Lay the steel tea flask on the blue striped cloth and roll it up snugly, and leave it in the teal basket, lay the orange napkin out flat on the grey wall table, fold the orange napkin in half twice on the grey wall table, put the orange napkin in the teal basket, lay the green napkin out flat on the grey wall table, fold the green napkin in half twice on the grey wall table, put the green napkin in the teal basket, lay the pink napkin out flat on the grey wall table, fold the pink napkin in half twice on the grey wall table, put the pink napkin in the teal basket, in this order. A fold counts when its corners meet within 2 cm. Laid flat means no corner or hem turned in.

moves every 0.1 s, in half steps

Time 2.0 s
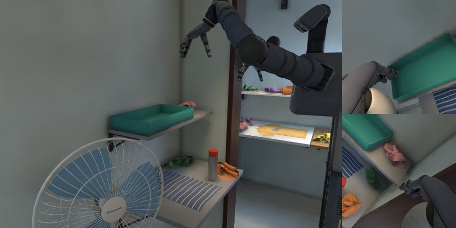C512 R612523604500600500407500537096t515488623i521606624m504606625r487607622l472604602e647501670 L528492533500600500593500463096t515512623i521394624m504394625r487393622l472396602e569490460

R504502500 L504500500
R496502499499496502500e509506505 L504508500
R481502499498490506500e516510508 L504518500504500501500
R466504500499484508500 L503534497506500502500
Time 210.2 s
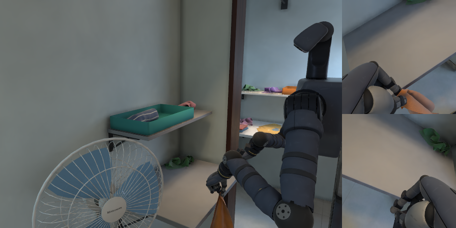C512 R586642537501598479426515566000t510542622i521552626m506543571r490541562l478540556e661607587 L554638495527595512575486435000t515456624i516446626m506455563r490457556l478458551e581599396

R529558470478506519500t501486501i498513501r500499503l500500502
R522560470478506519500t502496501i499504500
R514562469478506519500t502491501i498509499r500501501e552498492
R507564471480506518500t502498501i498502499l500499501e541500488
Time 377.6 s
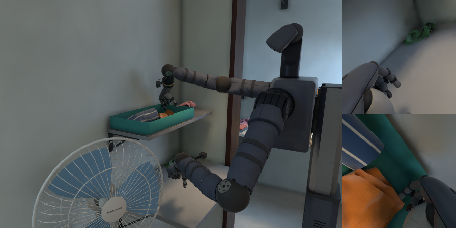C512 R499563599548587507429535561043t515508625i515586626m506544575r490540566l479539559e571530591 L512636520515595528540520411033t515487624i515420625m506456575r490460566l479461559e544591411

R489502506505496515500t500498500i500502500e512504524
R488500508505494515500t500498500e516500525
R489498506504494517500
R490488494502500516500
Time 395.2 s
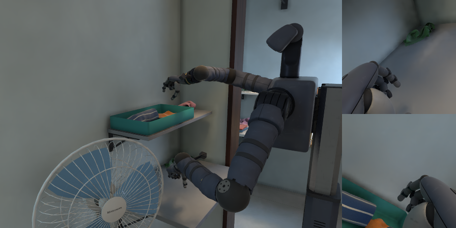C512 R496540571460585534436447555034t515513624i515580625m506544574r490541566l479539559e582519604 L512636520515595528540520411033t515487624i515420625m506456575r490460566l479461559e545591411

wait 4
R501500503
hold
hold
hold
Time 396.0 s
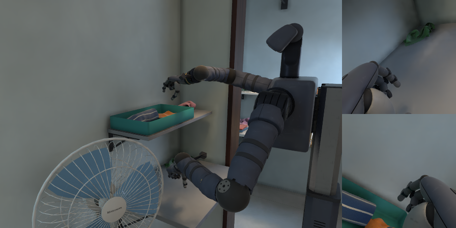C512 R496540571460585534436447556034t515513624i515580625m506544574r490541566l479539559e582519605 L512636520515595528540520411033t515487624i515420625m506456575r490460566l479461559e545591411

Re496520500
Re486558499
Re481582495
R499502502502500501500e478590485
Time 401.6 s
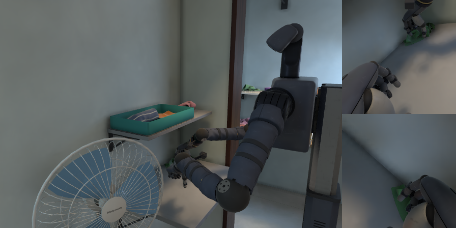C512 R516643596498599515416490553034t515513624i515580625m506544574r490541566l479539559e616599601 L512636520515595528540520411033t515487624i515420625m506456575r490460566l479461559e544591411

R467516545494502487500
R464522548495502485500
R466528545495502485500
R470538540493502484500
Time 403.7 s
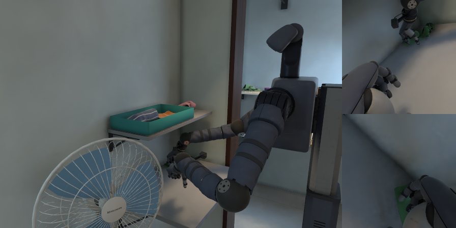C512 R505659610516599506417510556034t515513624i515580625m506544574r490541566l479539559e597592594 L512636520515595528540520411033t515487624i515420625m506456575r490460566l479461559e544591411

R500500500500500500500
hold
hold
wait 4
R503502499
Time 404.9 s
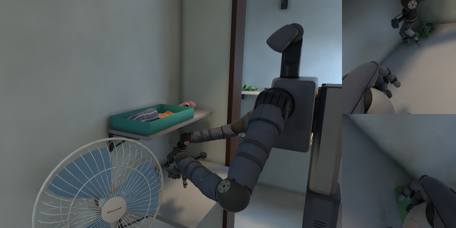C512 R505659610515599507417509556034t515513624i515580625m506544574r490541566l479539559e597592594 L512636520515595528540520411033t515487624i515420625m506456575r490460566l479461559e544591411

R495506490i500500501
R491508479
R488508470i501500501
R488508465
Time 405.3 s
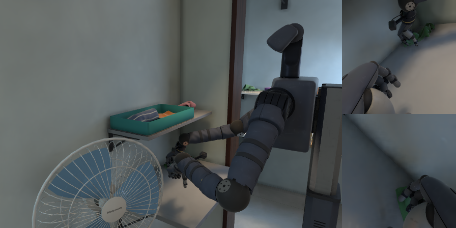C512 R503659607516599507418509556034t515513624i513581626m506544574r490541566l479539559e595592592 L512636520515595528540520411033t515487624i515420625m506456575r490460566l479461559e544591411

R489508463i502499500
R490508464i503499500
R493508463
R496508462
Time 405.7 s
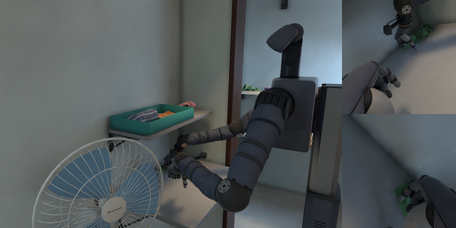C512 R501659599516599507418509556034t515513624i515581626m506544574r490541566l479539559e592592588 L512636520515595528540520411033t515487624i515420625m506456575r490460566l479461559e544591411

R498508461i502498500
R500508461
R502508462
R504508461
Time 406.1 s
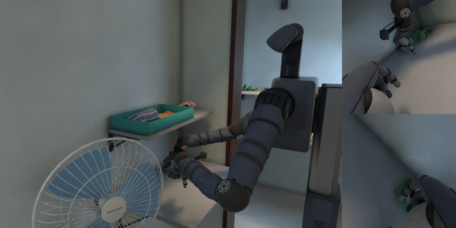C512 R500659592516599507418509556034t515513624i515581625m506544574r490541566l479539559e592593585 L512636520515595528540520411033t515487624i515420625m506456575r490460566l479461559e544591411

R509508461
R513508462
R514508465i501497500
R516508465
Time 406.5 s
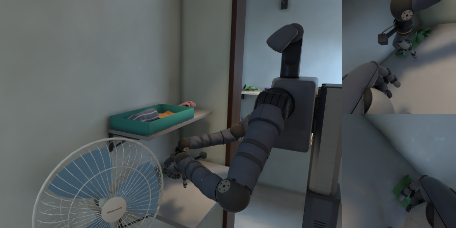C512 R502659584515599507417509556034t515513624i515582625m506544574r490541566l479539559e593596583 L512636520515595528540520411033t515487624i515420625m506456575r490460566l479461559e544591411

R519508467
R522508470i501496500
R526508472
R528508472
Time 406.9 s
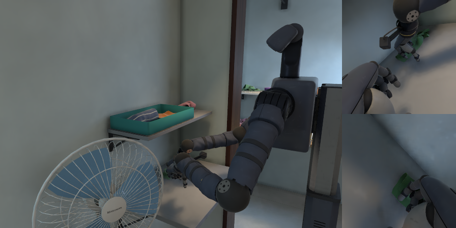C512 R506659577515599507417509556034t515513624i515581625m506544574r490541566l479539559e597599582 L512636520515595528540520411033t515487624i515420625m506456575r490460566l479461559e544591411

R528508472
R528508472
R527508474
R529508475i501496500
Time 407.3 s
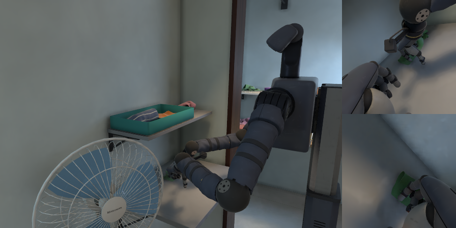C512 R511659572515599507417509556034t515513624i515581625m506544574r490541566l479539559e601602581 L512636520515595528540520411033t515487624i515420625m506456575r490460566l479461559e544591411

R531508476
R532508478
R532508478
R534508479
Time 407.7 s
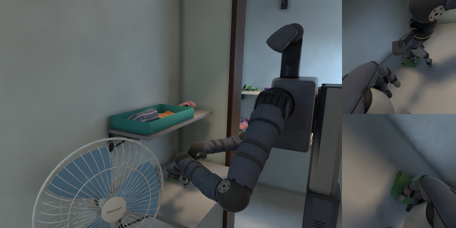C512 R517659567515599507417509556034t515513624i516580625m506544574r490541566l479539559e605605581 L512636520515595528540520411033t515487624i515420625m506456575r490460566l479461559e544591411

R533508481
R533508481i500497501
R534508479
R536508480
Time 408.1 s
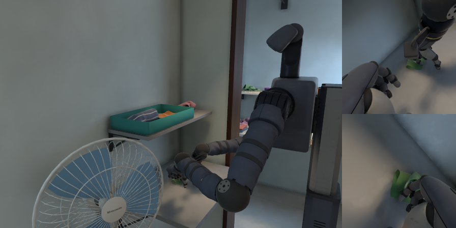C512 R524659562515599507417509556034t515513624i515581626m506544574r490541566l479539559e610608581 L512636520515595528540520411033t515487624i515420625m506456575r490460566l479461559e544591411

R535510481
R535510481i501495499
R536508480
R534508479i501494499
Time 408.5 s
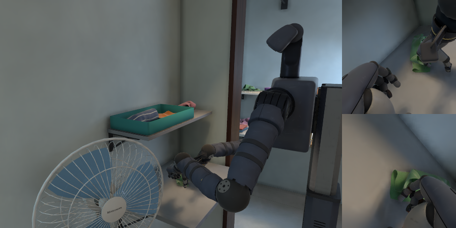C512 R530659558515599507417509556033t515513624i515580625m506544574r490541566l479539559e615610581 L512636520515595528540520411033t515487624i515420625m506456575r490460566l479461559e544591411

R533508481
R530508484
R524506488i500498500
R516506491
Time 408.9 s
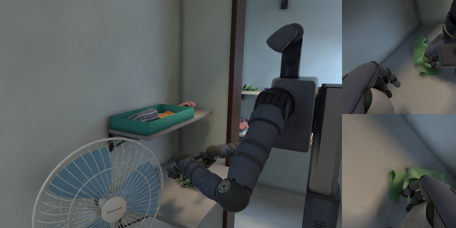C512 R536659555515599507417509556033t515513624i515578625m506544574r490541566l479539559e619612580 L512636520515595528540520411033t515487624i515420625m506456575r490460566l479461559e544591411

Ri500499501
Ri501499501
hold
hold
R500498500500500500500i501499500
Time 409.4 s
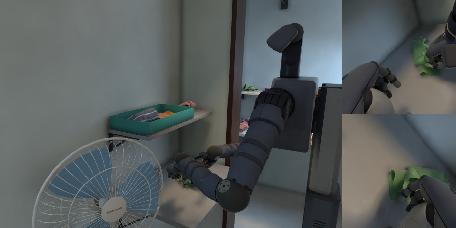C512 R537659554515599507417509556033t515513624i515579626m506544574r490541566l479539559e619612580 L512636520515595528540520411033t515487624i515420625m506456575r490460566l479461559e544591411

R502492501
R504480501500502504500i500501500
R505462504503504510500
R505448510506506513500t500501500i499501500
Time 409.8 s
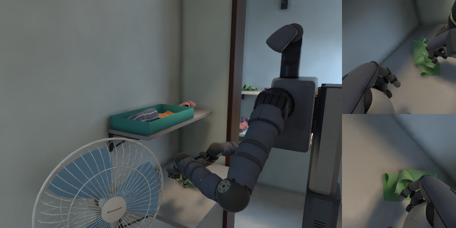C512 R537653555510599508418504557033t515513624i516579626m506544574r490541566l479539559e620612581 L512636520515595528540520411033t515487624i515420625m506456575r490460566l479461559e544591411

R502448522509508516500
R498454532509508516500i499499500
R493460540507508516500t500501500i500499500
R490466548507508516500
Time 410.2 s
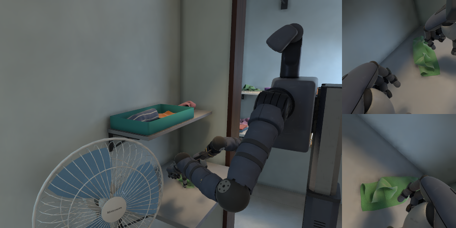C512 R536643563499599513422490562032t515514624i515578626m506544574r490541566l479539559e623612584 L512636520515595528540520411033t515487624i515420625m506456575r490460566l479461559e544591411

R489474551508508514500t500501500e505488530
R489480551508506512500i500498500
R489486541505504510500t500501500i500499500
R493492529503504508500
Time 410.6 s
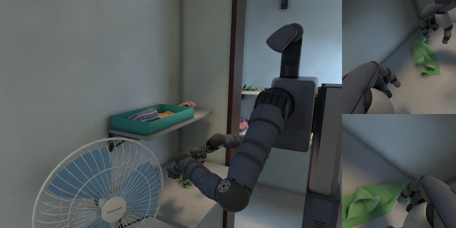C512 R533639573491598518426481565030t515515624i515577626m506544574r490541566l479539559e624609590 L512636520515595528540520411033t515487624i515420625m506456575r490460566l479461559e544591411

R496496516
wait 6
R501500498
hold
hold
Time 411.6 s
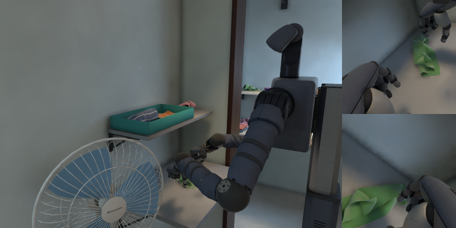C512 R533639574490598519427480565030t515515624i515577626m506544574r490541566l479539559e625609591 L512636520515595528540520411033t515487624i515420625m506456575r490460566l479461559e544591411

hold
R491500501496496499500
R482502502495488496500t500501500
R471506502492480493500
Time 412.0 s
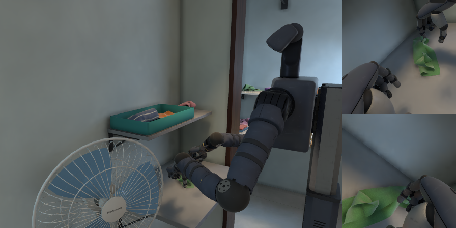C512 R530639574491598516423483561030t515516624i515577626m506544574r490541566l479539559e624609591 L512636520515595528540520411033t515487624i515420625m506456575r490460566l479461559e544591411

R465510501488476491500i500498500
R464512503487474490500t500501500i500499500
R467518502487472490500i500498500
R471524502487472490500t500501500i500500499
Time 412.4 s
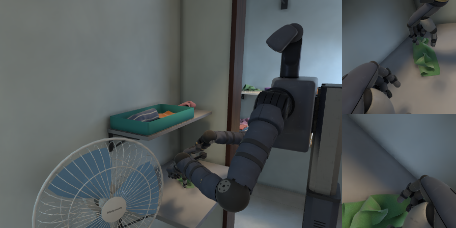C512 R523643574497600505411495545028t515517624i515576626m506544574r490541566l479539559e620605595 L512636520515595528540520411033t515487624i515420625m506456575r490460566l479461559e544591411

R475526503488474491500
R481530504490482492500
R486534503494488493500
R491538501496492494500e489496500
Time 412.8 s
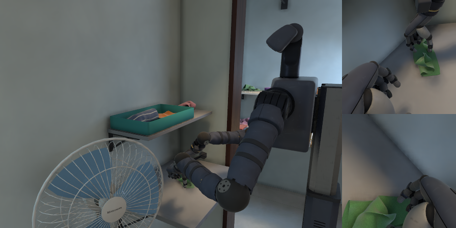C512 R519650574503600499406504533028t515517624i515576625m506544574r490541566l479539559e616603596 L512636520515595528540520411033t515487624i515420625m506456575r490460566l479461559e544591411

R496538500498496495500i500500501e490496498
R497530501500496496500e493500495
R497522501499498497500e495502496
hold
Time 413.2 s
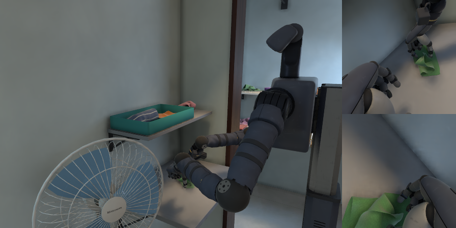C512 R518656574507600498405507531028t515517624i515577626m506544574r490541566l479539559e615603596 L512636520515595528540520411033t515487624i515420625m506456575r490460566l479461559e544591411

R500502500
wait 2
Rt500505500i500494500
hold
Ri500494500
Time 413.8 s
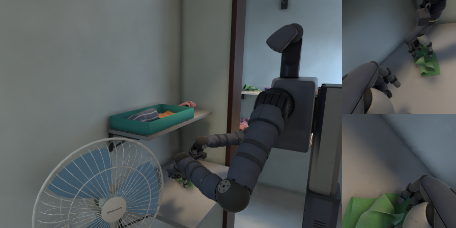C512 R518656574506600498405507531023t515520624i515572626m506544574r490541566l479539559e615603596 L512636520515595528540520411033t515487624i515420625m506456575r490460566l479461559e544591411

Rt500504500
Rt500501500i500496499
Rt500506499i501492498m500500499r500500498l500501499
Rt500504500i500494500m500500501r500499500l500501500
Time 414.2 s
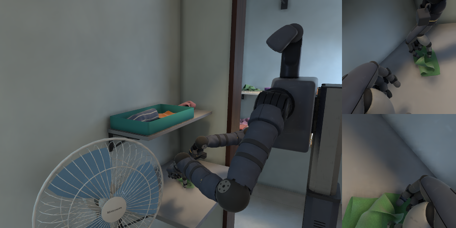C512 R518656574506600498405507531016t515524624i516567625m506543574r490541566l479539559e615603596 L512636520515595528540520411033t515487624i515420625m506456575r490460566l479461559e544591411

Rm500500501
Rt500503501i500498501r500500501l500500501
Rt500504500i500498500
Rt500505500
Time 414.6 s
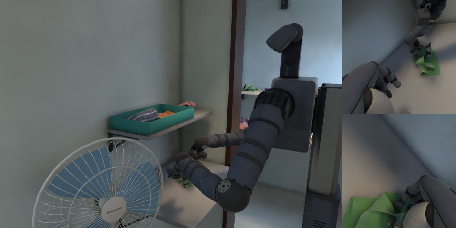C512 R518656574506600498405507531010t516529625i516563626m506543574r490540566l479539560e615603596 L512636520515595528540520411033t515487624i515420625m506456575r490460566l479461559e544591411

Rt500504499i501495499m500500499
Rt499503500i500496500m499500500
Rt499504500i500495500m499500500
Ri500496500m500500501
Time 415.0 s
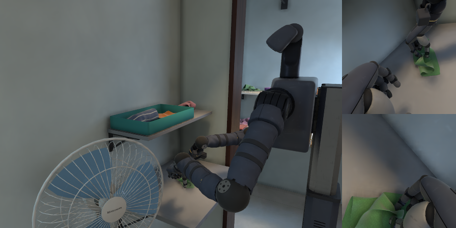C512 R518656574506600498405507531003t515533624i516558626m506543574r490540566l479539560e615603596 L512636520515595528540520411033t515487624i515420625m506456575r490460566l479461559e544591411

Rt500504500i500495500
Rt500504500i500495500
Rt500504500i501495500
Rt500505500i501494499
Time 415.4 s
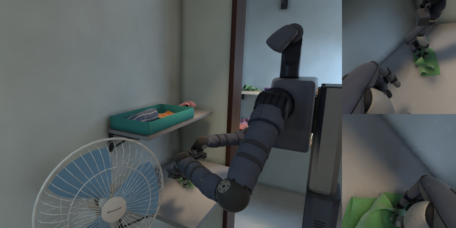C512 R518656574506600498405507531000t515538624i516553626m506543575r490540566l479539560e615603596 L512636520515595528540520411033t515487624i515420625m506456575r490460566l479461559e544591411

Rt500505500i501494498
Rt500506499
Rt500505499i500496499m500500499
Rt501509497i501492497m500500498r500500499l500500499
Rt501513495i502487495m500500497r500500497l500500497
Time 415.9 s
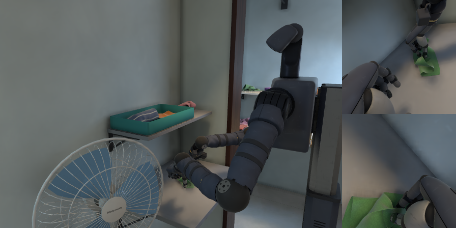C512 R518656574506600498405507531000t515538625i516553626m506543574r490540566l479539560e615603596 L512636520515595528540520411033t515487624i515420625m506456575r490460566l479461559e544591411

Rt502515495i503486495m500500497l501500497
Rm500500497r500500497
Rm500500497r500500497l501501498
Rm500500497l500500498
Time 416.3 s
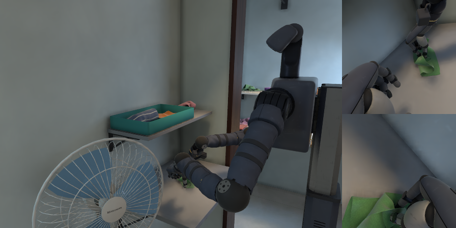C512 R518656574506600498405507531000t516539625i519552626m506544570r490540562l479540556e615603596 L512636520515595528540520411033t515487624i515420625m506456575r490460566l479461559e544591411

Rm500500497r500500497l500500498
Ri500485494m500500497r500500497l500500498
Rm500500497l500501498
Rt501514495m500500497r499501497l500501498
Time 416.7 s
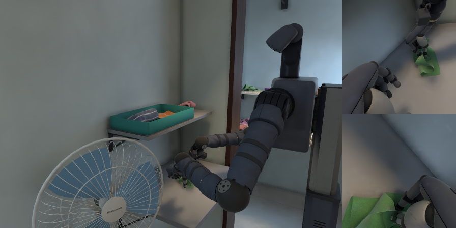C512 R518656574506600498405507531000t514539625i517553626m506544566r491540559l479540553e615603596 L512636520515595528540520411033t515487624i515420625m506456575r490460566l479461559e544591411

Rm500500497l500501498
Rm500501498
Rr500501499l500501499
Rm500501499
Rr500502499
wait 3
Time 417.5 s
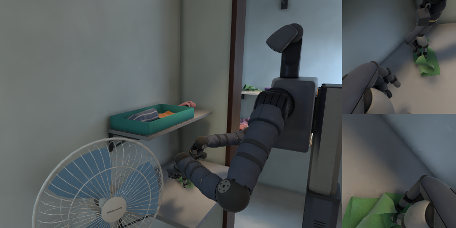C512 R518656574506600498405507531000t514539625i516553626m506545563r490543556l478542551e615603596 L512636520515595528540520411033t515487624i515420625m506456575r490460566l479461559e544591411

hold
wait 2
B497500500
B486500500
B471500500
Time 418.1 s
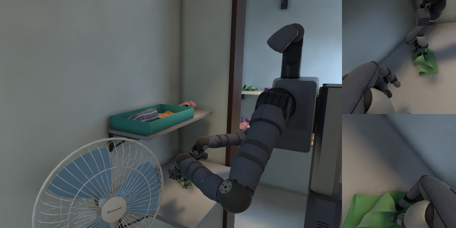C512 R521657573507600498405507531000t514539625i516553626m506545563r490543556l478542551e617603594 L515637518515595528540519411033t515487624i515420625m506456575r490460566l479461559e547591410

B459500500
B455500500
B460500500
B472500500
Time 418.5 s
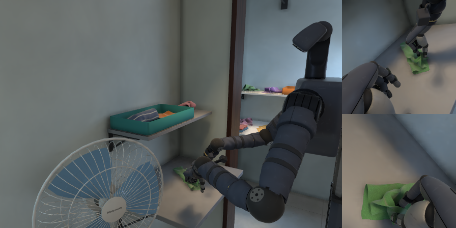C512 R538656562506600498405506531000t514539625i516553626m506545563r490543556l478542551e632603585 L532635508514595528540520411033t515487624i515420625m506456575r490460566l479461559e562591400

B487500500
hold
hold
hold
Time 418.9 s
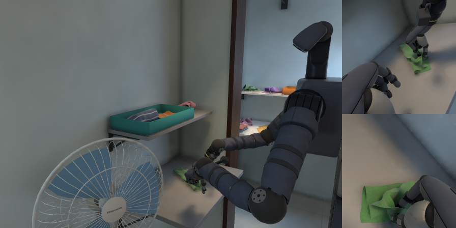C512 R538657562506600498405507531000t514539625i516553626m506545563r490543556l478542551e635603583 L532636508515595528540520411033t515487624i515420625m506456575r490460566l479461559e565591399

hold
hold
hold
hold
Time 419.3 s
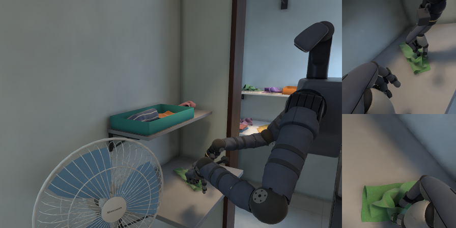C512 R539656562506600498405507531000t514539625i516553626m506545563r490543556l478542551e635603583 L532636507515595528540520411033t515487624i515420625m506456575r490460566l479461559e565591399

hold
hold
R503486499501500503500 L502498501501498498500
R504472501502500505500 L502496501501496496500
